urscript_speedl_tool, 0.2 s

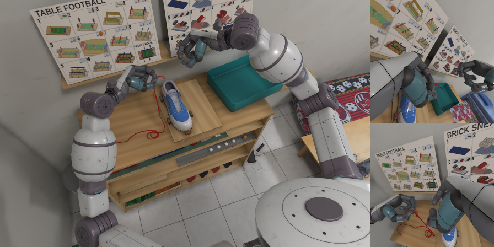R -14 601 663, -64 70 -32, -36 9 93, 3, tips 24 42 133, 27 75 135, 9 55 93. L -110 659 634, 91 33 25, 26 0 -96, 0, tips 24 -49 133, 28 -64 136, 9 -56 78. Base. Camera 1826, 0 84 54, 100 0 0

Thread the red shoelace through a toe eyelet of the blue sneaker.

speedl(in_tool([0.001, -0.003, 0.004, 0.06, -0.15, -0.17]), a=5) # right
rq_move(248) # right
set_thumb([0.000, 0.000, 0.000]) # right
set_index([0.000, 0.000, 0.000]) # right
set_middle([0.000, 0.000, 0.000]) # right
speedl(in_tool([0.001, 0.000, 0.015, -0.05, 0.22, -0.01]), a=5) # left
rq_move(255) # left
set_thumb([0.000, 0.000, 0.000]) # left
set_index([0.000, 0.000, 0.000]) # left
set_middle([0.000, 0.000, 0.000]) # left
set_base([0.000, 0.000, 0.00])
